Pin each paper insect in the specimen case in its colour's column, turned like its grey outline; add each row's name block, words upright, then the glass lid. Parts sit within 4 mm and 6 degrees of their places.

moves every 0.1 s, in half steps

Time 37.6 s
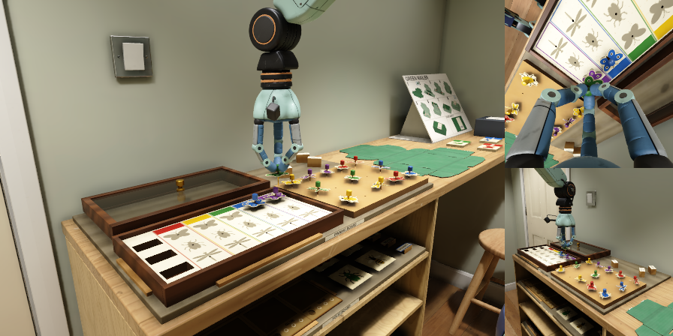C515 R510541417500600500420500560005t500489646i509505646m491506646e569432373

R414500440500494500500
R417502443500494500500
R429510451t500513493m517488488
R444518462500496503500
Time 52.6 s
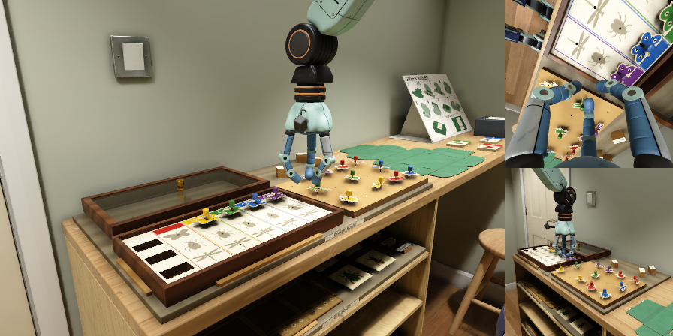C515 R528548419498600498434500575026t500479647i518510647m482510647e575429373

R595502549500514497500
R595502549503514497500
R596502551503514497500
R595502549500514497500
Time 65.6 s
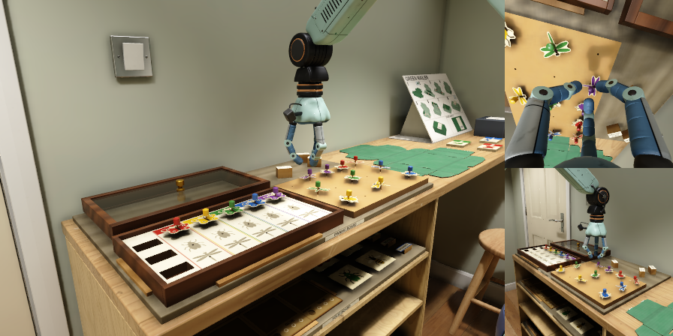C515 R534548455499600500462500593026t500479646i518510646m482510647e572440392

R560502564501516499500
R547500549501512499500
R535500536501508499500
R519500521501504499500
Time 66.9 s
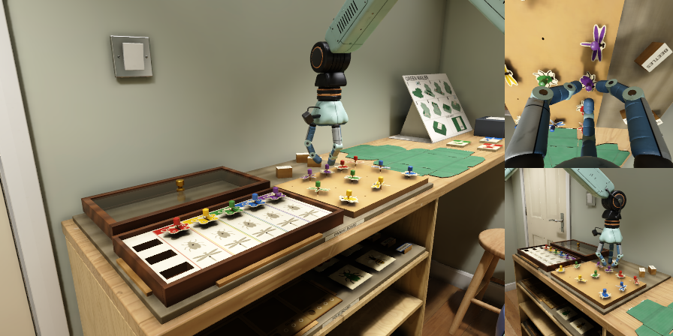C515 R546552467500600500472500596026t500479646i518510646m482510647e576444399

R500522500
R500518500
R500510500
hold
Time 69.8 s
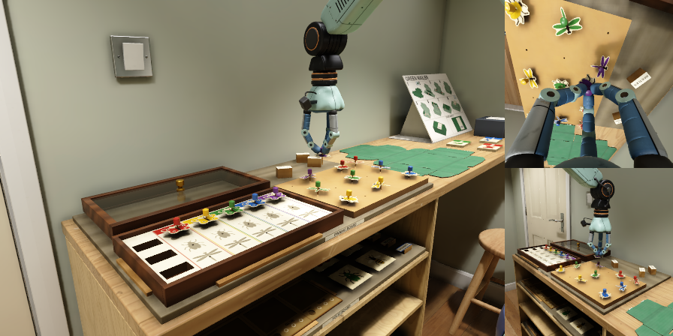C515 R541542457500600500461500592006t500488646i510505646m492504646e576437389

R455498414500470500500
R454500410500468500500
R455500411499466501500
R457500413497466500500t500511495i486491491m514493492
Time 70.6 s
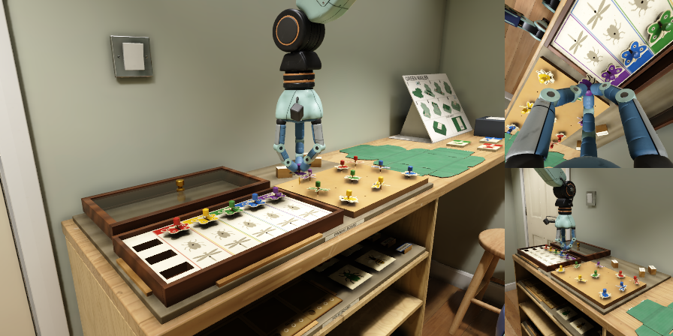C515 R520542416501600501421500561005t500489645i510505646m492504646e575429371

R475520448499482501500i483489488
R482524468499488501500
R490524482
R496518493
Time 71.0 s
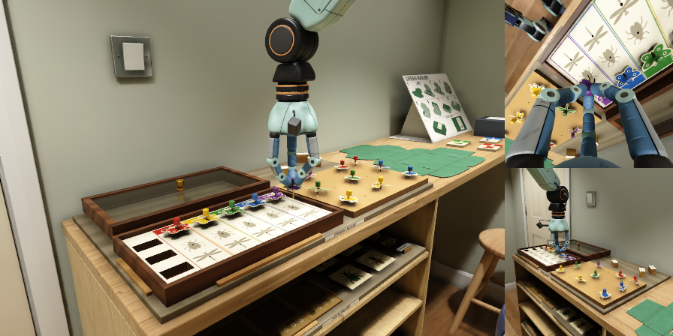C515 R517547410500600500417500556005t500489645i510505646m492504646e572429370

R499510499
R500504500
hold
hold
R501506501500498503500
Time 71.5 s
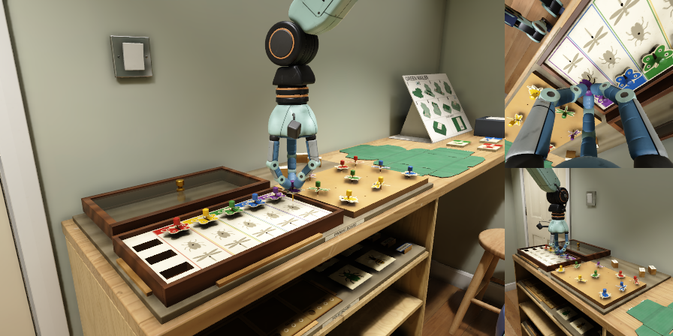C515 R517547410500600500417500556005t500489645i510505646m492504646e572429371

R503512500
R503514500500500503500
R500512500
R500510500
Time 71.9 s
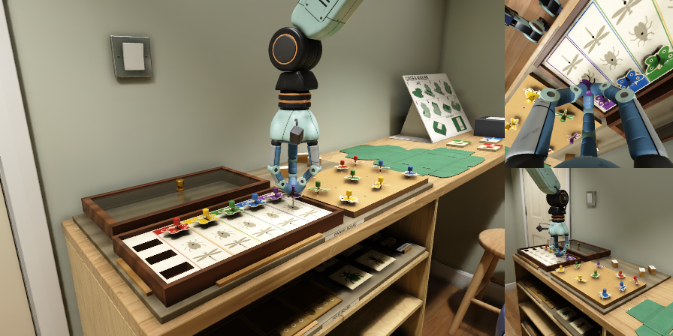C515 R517550410498600500417498555005t500489645i510505646m492504646e571430371

R500508500
hold
hold
hold
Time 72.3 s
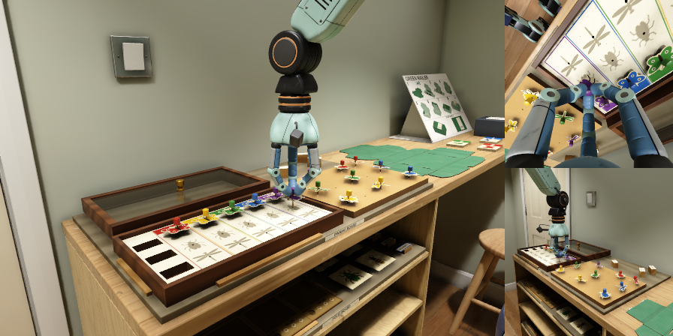C515 R517551410498600500417498555005t500489645i510505646m492504646e571430372

R500506500
R503512500
R503514500
R503512500
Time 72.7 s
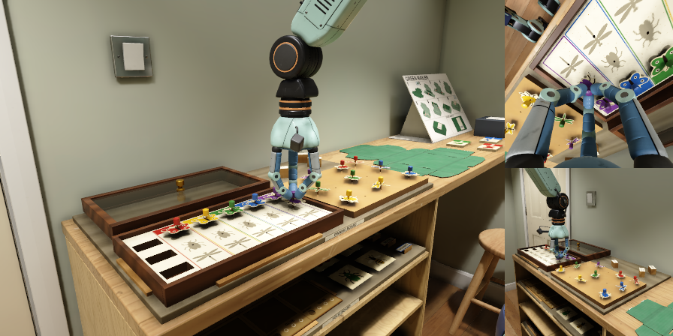C515 R518553410498600500417498555005t500489645i510505646m492504646e570431372

hold
R501502499t500510495i487491492m513493493
Rt500504499i495497498m504498498
Rt500499500i501501500m499500500
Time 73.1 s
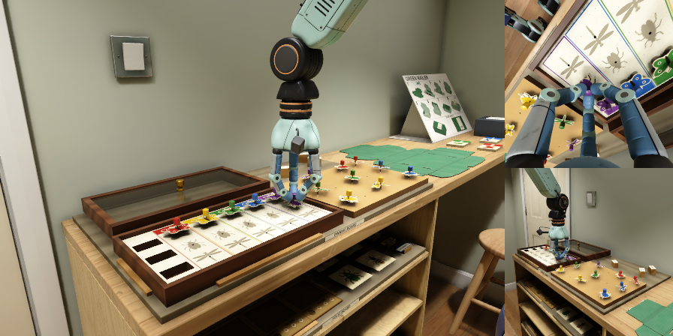C515 R518554410498600500417498555007t500488646i510506646m491504646e570431373

Rt500497500i503502500m497502500
hold
hold
Rm497502500
Ri501501500m497502500
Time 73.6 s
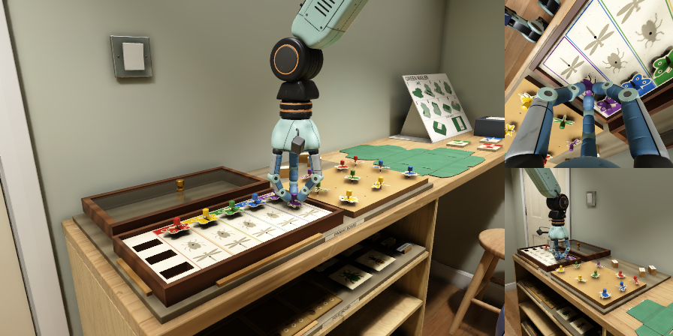C515 R518554410498600500417498555013t500485646i513507646m488507646e570431373

Rt500499500
hold
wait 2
R500492500
R500482500t500495500i504502500m496503500
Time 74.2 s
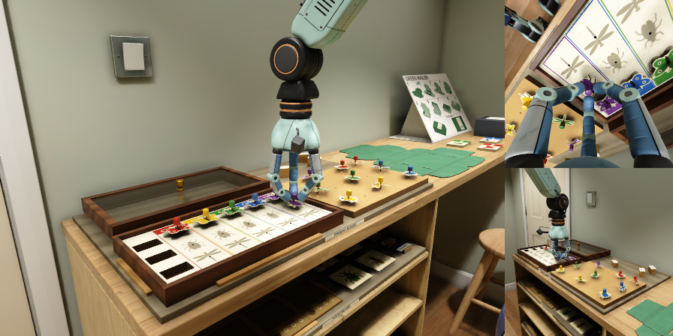C515 R518553410498600500417498555016t500484646i514508646m486508646e570431372

R505472503500498500500
R514468509500494500500
R531476520500488500500
R549486531500480500500
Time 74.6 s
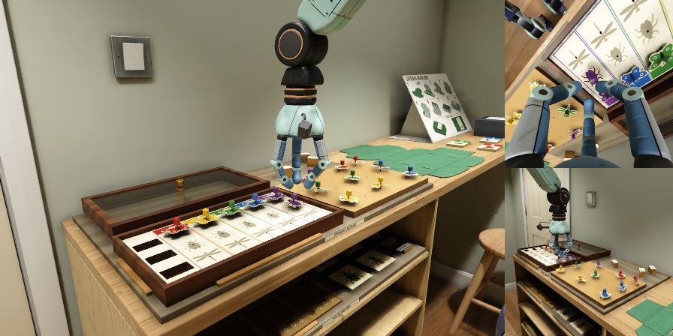C515 R521548412498600500414498551025t500479646i517510646m482511646e574428371

R567494542500472500500
R578500548500466497500
R585502553500462497500
R589502554500462500500
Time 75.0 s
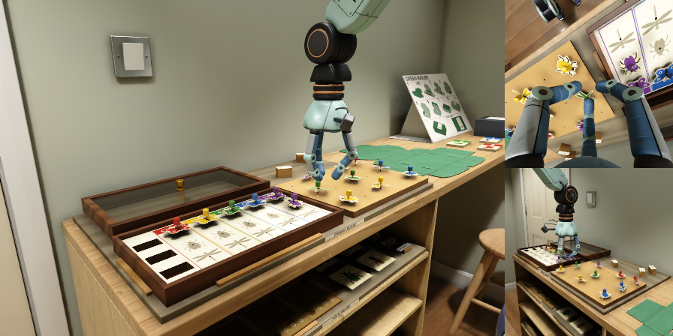C515 R535547421498600500405499532025t500479646i518510646m482511646e580427372

R590502556500462500500
R590502556501460499500
R589502554501460499500
R589502554500460497500
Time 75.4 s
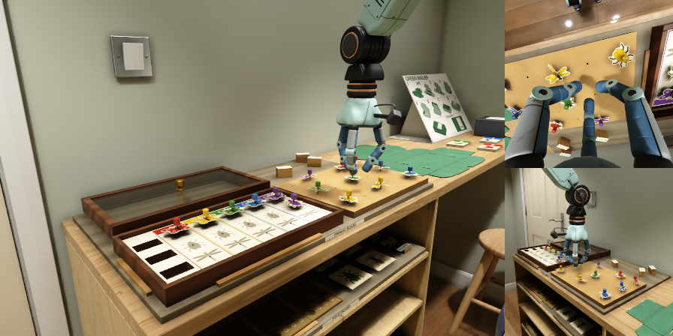C515 R558547435498600499400498500025t500479646i518510646m482511646e585427376

R589502554500462497500
R589502557501460499500
R588502556501460499500
R586502554503462497500
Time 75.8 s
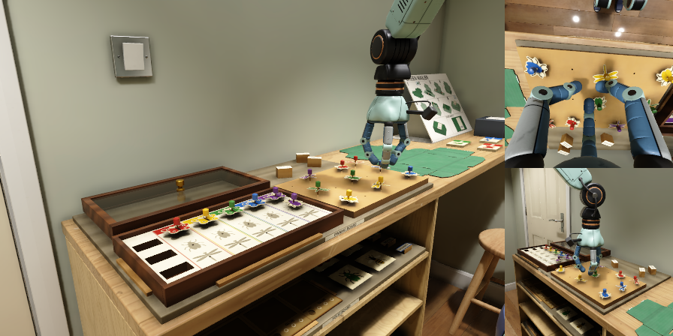C515 R575548446499600499403498474025t500479646i518510646m482511646e589429382

R582502550503464497500
R575500545501468499500
R557502537501474499500
R540502526501482499500
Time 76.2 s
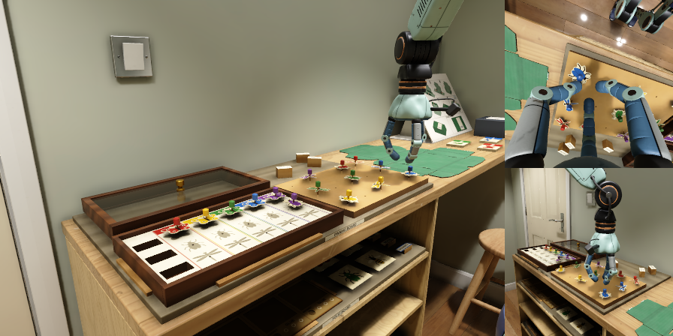C515 R593548457499600500414499449025t500479646i518510646m482511646e594432389

R523500514500490497500
R511500506501494499500
R504500502500498500500
R500500500
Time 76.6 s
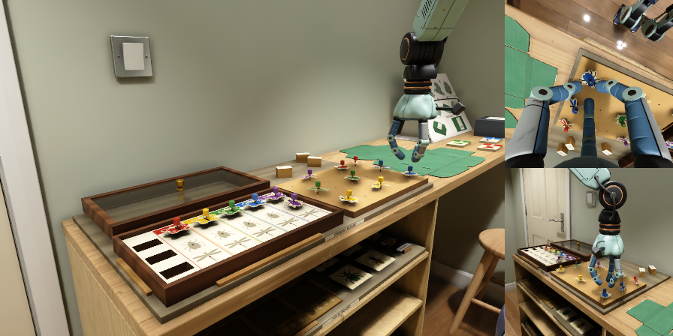C515 R597548459500600500417500444025t500479646i518510646m482511646e595432390

hold
hold
R499508499
R499516496
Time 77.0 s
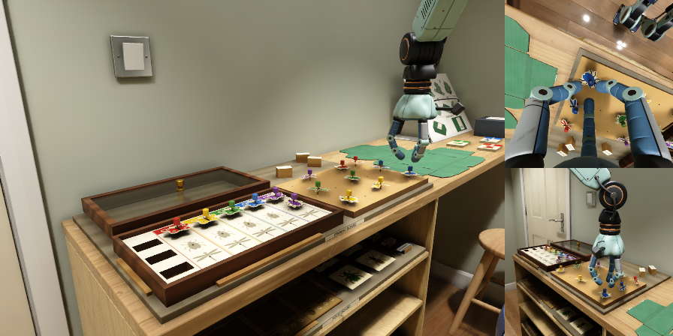C515 R596548459500600500417500444025t500479646i518510646m482511646e595433391

R499524496
R499526499
R499524499
R500516500
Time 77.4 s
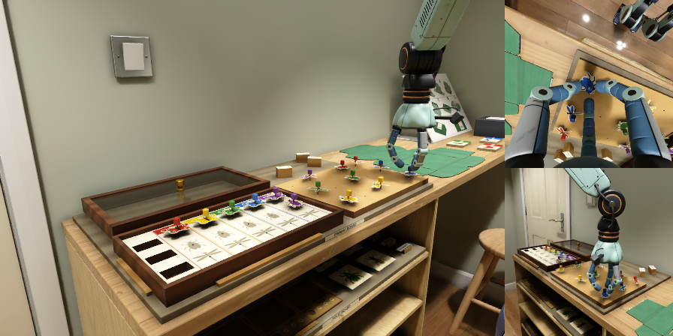C515 R596553458500600499417500444025t500479646i518510646m482511646e595434393

R500510500
hold
hold
Rt500504500i497498500m504498500
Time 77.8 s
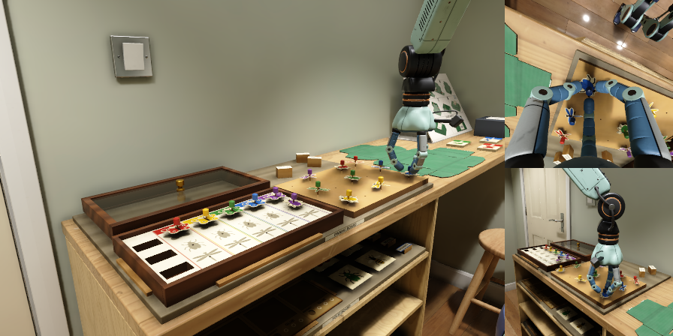C515 R596555458500600500417500444025t500479646i518510646m482511646e595435394

hold
Ri496498500m504497500
Rt500504500i496498500m504497500
Ri496498500m504497500
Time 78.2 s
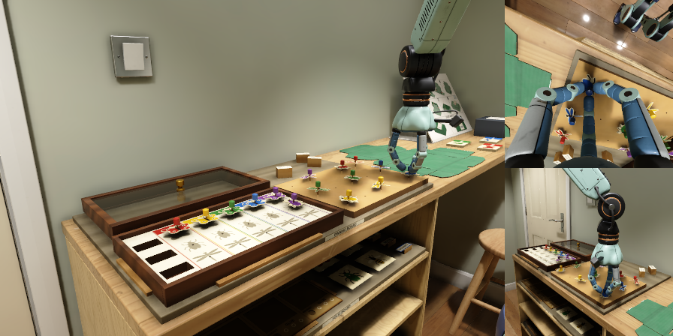C515 R596555458500600500417500444016t500484646i514508646m487508647e595435394

Rt500504500i496498500m504498500
Rt500504500i496498500m504498500
Ri496498500m504498500
Rt500499500i499499499m502499499
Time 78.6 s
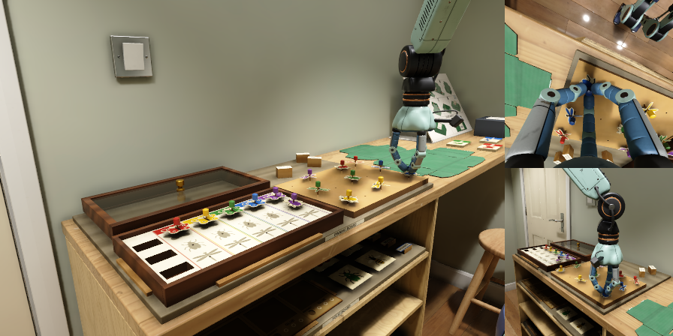C515 R596555458500600500417500444008t500487647i510506647m490506647e595435394

Rt500505497i492495495m508495495
Rt500511494i486491490m515491490
Rt500515492i482490488m518490488
hold
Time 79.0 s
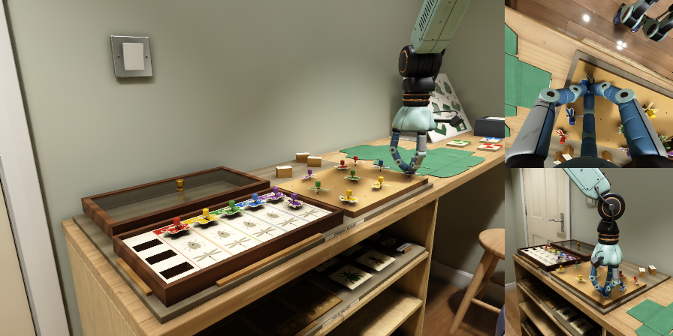C515 R596555459500600500417500444006t500488646i509505645m492505646e595435394

hold
R500490500t500513493
R500478500
R499464499
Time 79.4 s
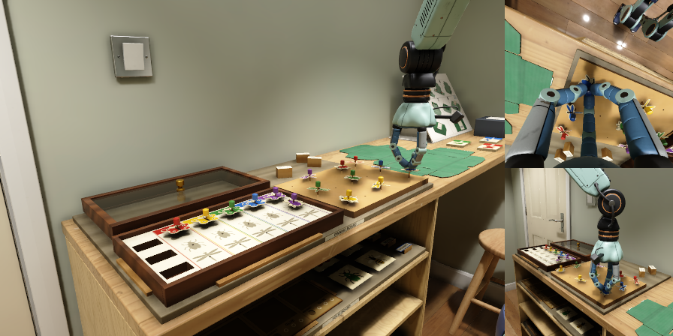C515 R596552458500600500417500444005t500488646i509505645m492505646e595434392

R495454497
R481452488500506500500
R464458478500512500500
R444472464500520500500
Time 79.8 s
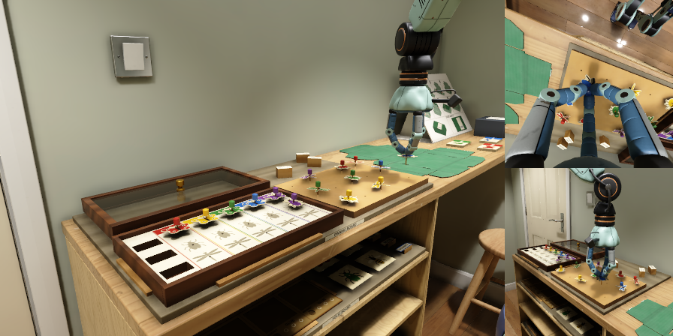C515 R592543456500600500415500448005t500488646i509505645m492505646e594430385

R426486453500526500500
R418496447500532500500m516489489
R412498444500534500500
R411500443499534501500
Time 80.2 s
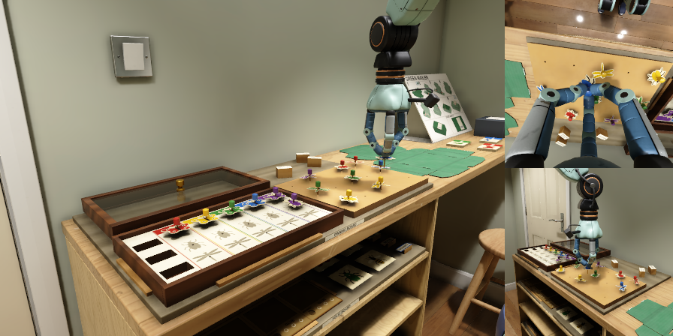C515 R572541443501600501404501472005t500488646i509505645m492505646e590426376

R411500443499536501500
R411500443499536501500
R410502441499536501500
R411500443500536500500
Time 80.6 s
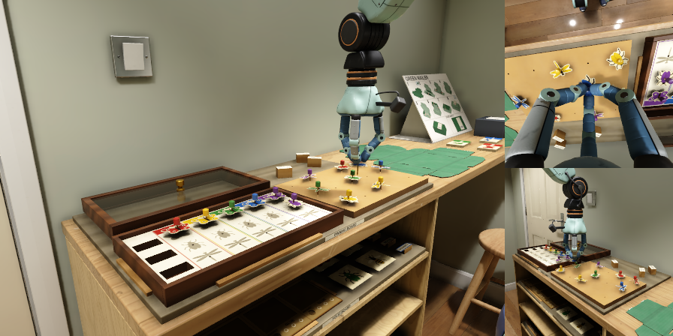C515 R553541430501600500400501499005t500488646i509505645m492505646e586425371

R408500443500536500500
R408500443499536501500
R410500444499536501500
R408500443500536503500
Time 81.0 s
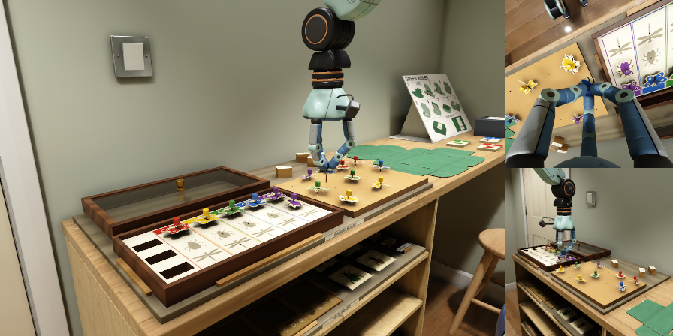C515 R533541417501600500403501525005t500488646i509505645m492505646e581425368

R408502443500536503500
R410502444499536501500
R414502446499534501500
R426510453499528501500
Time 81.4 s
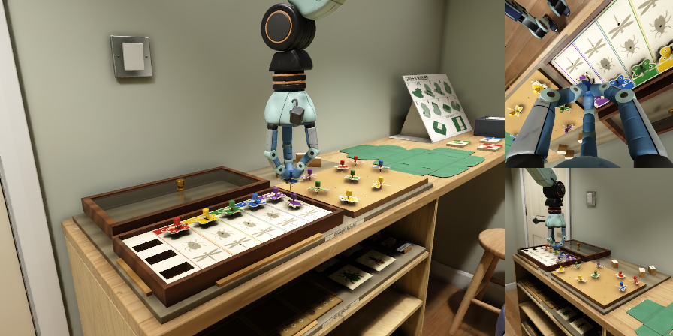C515 R514542405501600500413500549005t500488646i509505645m492505646e574427367

R444518464499522501500
R463524477499514501500i484490490
R479524489
R490520495501502501500
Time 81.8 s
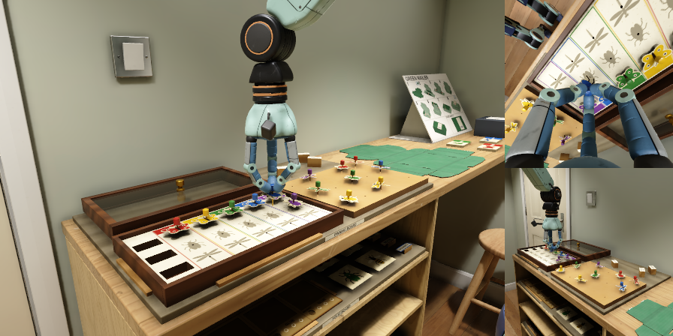C515 R506546400500600500418500557005t500488646i509505646m492505646e568430368

R499512499
hold
hold
hold
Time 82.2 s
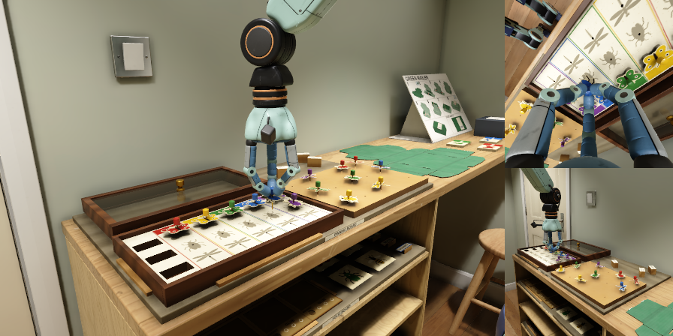C515 R507547400500600500418500557005t500488646i509505646m492505646e567431368

R499506501497506500500
R498512504494512500500
R498514504496510501500
R499512501
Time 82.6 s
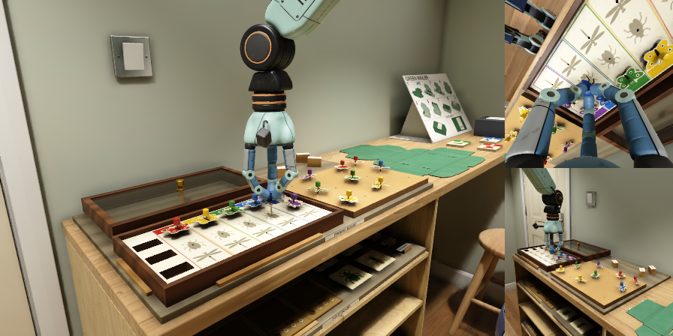C515 R506550401500600498421501562005t500488646i509505646m492505646e566432370

R500510500
R501508499
hold
R500504500
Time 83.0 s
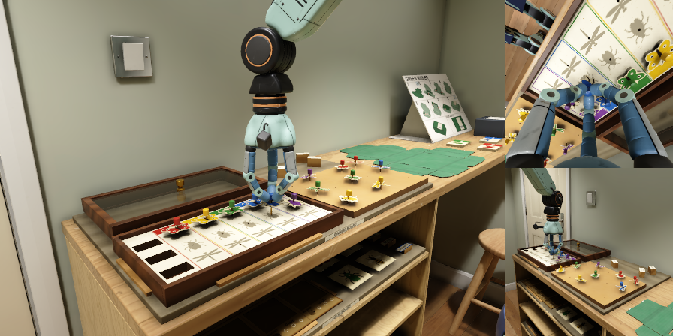C515 R506551400500600498421501562005t500488646i509505646m492505646e565432370

hold
hold
R500500500
R500496500m515489489
R500492500
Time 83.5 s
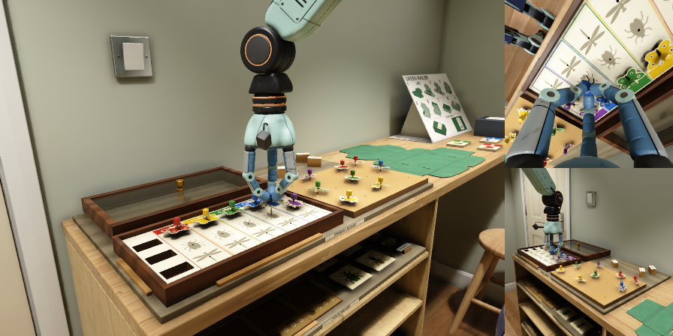C515 R506550401500600498421501562005t500488646i509505646m492505646e565432370

R500490500
R500492500
R500494500
hold
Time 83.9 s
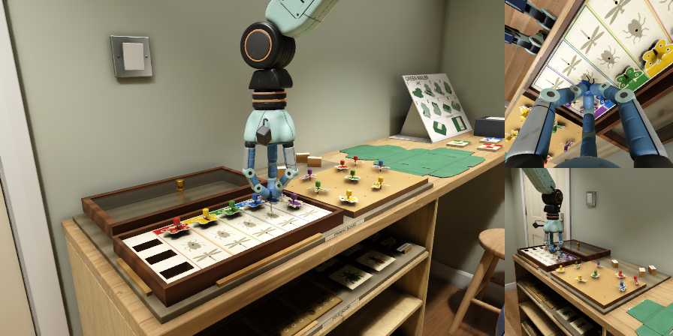C515 R506549400500600498421501562005t500488646i509505646m491505646e566432370

hold
hold
R501504501
R503508503500498500500
R501510501
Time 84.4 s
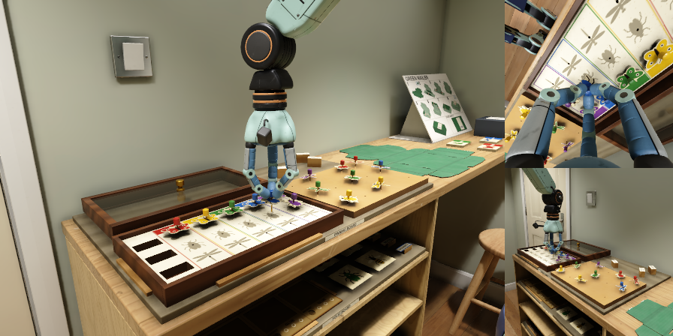C515 R506549401500600498421501561005t500488646i509505646m491505646e566432370

R500510500
R500510500
R500508500
R500504500
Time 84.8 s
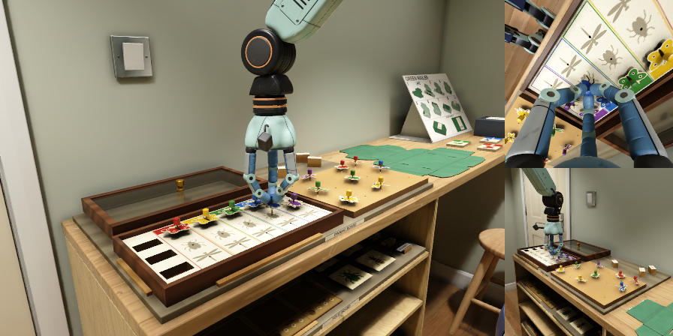C515 R506551401500600498421501561005t500488646i509505646m491505646e565433370

Rt500514492i485490490m515489489
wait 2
R500502500
hold
R500504500
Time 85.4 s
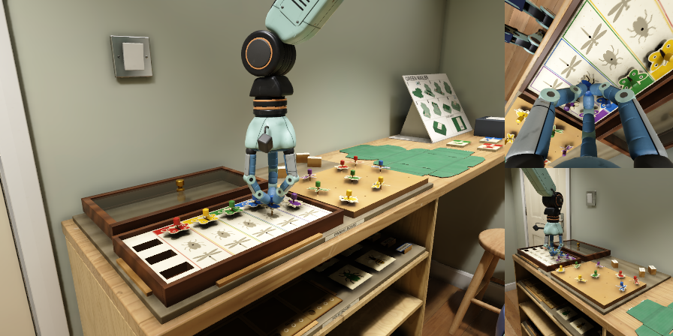C515 R506552401500600498421501561005t500488646i509505646m491505646e565433371

R500504500
R500504500
hold
hold
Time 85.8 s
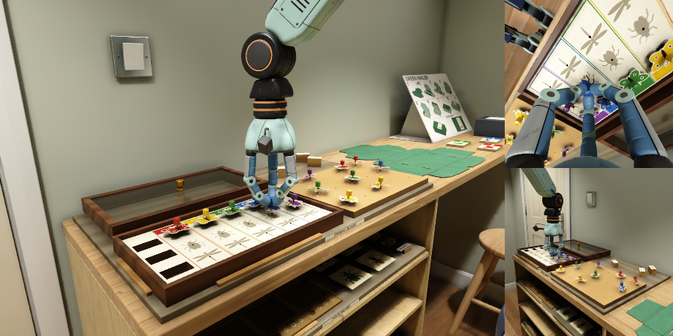C515 R506553401500600498421501561005t500488646i509505646m491505646e564433371

hold
R500504500
R503506500
R503508500
R503508500
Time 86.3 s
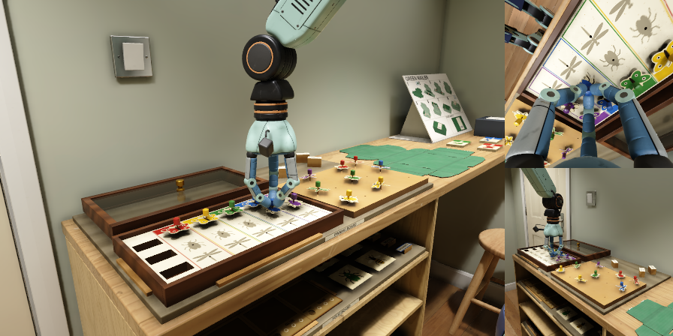C515 R507554401500600498421501561005t500488646i509505646m491505646e564433371

hold
Rt500511494i488493493m511491492
Rt500504498i496497498m504497498
Rt500499500i501500500m499501500
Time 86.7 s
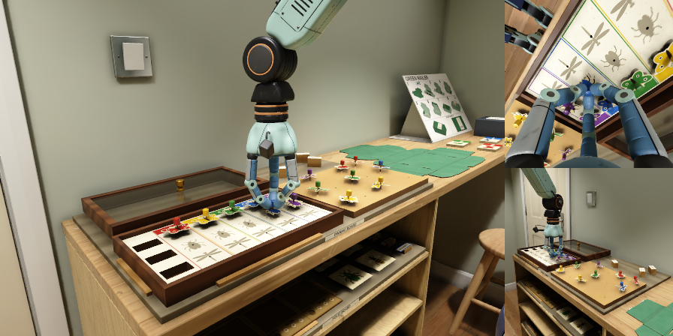C515 R507554401500600498421501561006t500488646i509505646m491505646e564433371

Rt500497500i503501500m497502500
Ri502501500
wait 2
Ri502501500m498501500
Rt500499501
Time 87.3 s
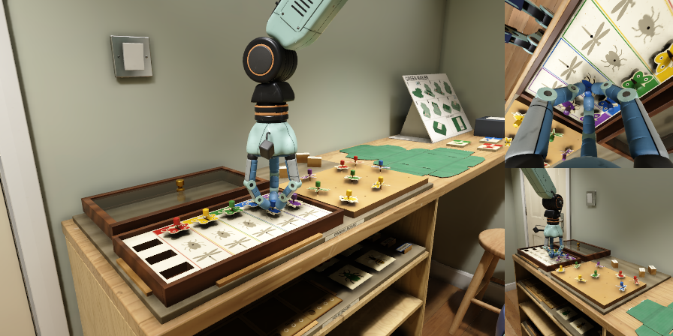C515 R507554401500600498421501561012t500485646i512506646m488507646e564433371

Ri502502501m498501501
hold
R500498500
R500490500
R500480500t500495500i504502500m496503500
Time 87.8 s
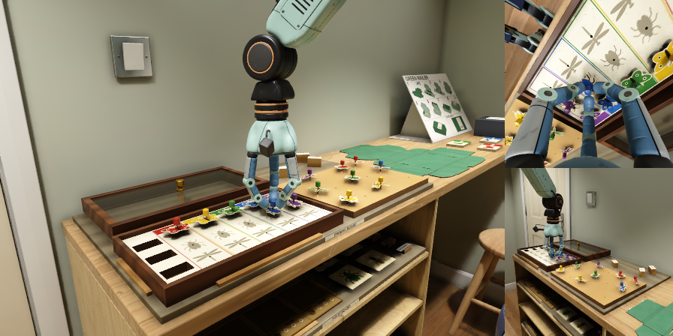C515 R507553401500600498421501561017t500484647i514508647m486508647e564433371

R504472504500498500500
R512468513
R528476528500494500500i502501500m498501500
R546486545500492500500
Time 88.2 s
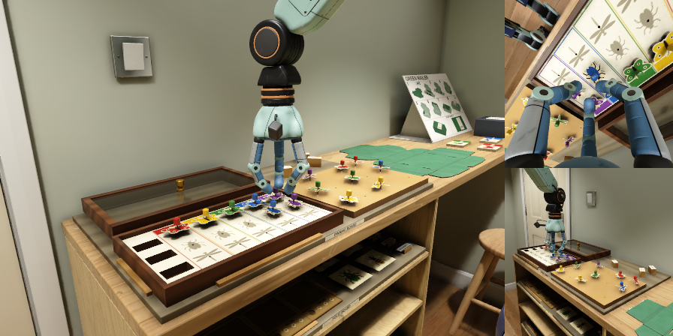C515 R511547405500600498419501558026t500479647i518510647m482511647e568431370

R561496559500490500500
R570500566500486500500
R575502572501486499500
R575502575501486499500
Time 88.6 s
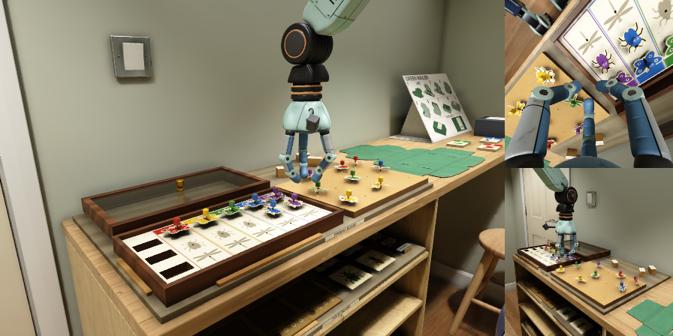C515 R527547421500600498413501550026t500479647i518510647m482511647e574430373

R575502575501486499500
R578502575503486500500
R579502577503484500500
R575502575501484499500
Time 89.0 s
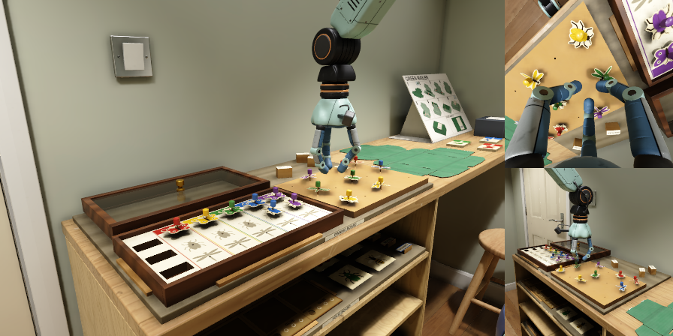C515 R542547435499600498409500541026t500479647i518510647m482511647e579430379

R571504570501486499500
R567504566501488499500
R554502551501490499500
R538502536501492499500
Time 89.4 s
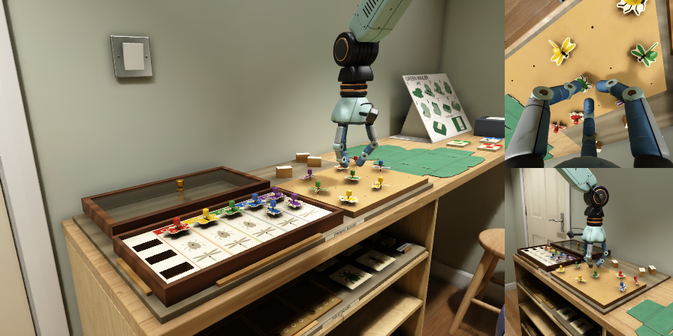C515 R557548450500600499405500531026t500479647i518510647m482511647e582433386

R520500522
R508500509
R503500503501500499500
hold
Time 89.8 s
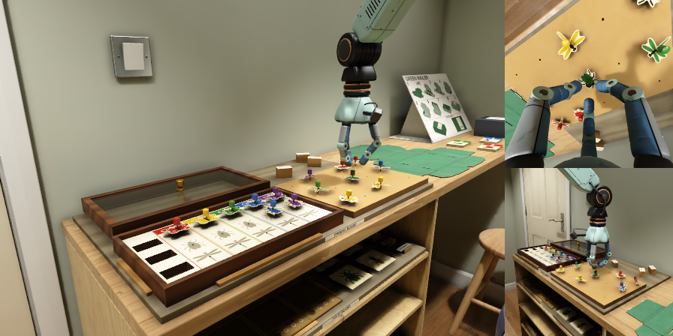C515 R559548452500600499405500530026t500479647i518510647m482511647e583433387

hold
R500508500
R499516499
R499522499
